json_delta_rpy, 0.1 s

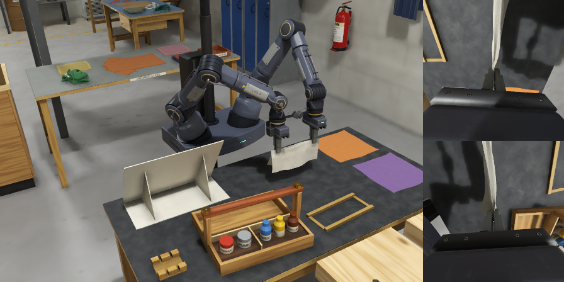R 417 74 176, 7 -1 -100, 99 -12 7, 3. L 440 259 175, 5 -1 -100, -99 12 -5, 3. Base. Camera 1599 -920 1060, -76 43 -48, 51 86 -4

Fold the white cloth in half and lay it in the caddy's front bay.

{"right": {"position": {"x": 9.8, "y": -17.2, "z": 1.2}, "rotation": {"roll": -0.1, "pitch": -0.5, "yaw": -0.4}, "grip": 0.04}, "left": {"position": {"x": 10.7, "y": -17.1, "z": 0.9}, "rotation": {"roll": 0.0, "pitch": -0.7, "yaw": -0.4}, "grip": 0.05}}
